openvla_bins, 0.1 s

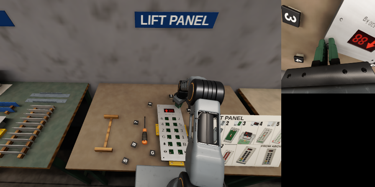R 275 86 901, 1 69 72, -83 41 -38, 8. Base. Camera 758, 0 -70 -72

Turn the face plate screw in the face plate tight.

128 128 128 128 138 138 61 128 128 128
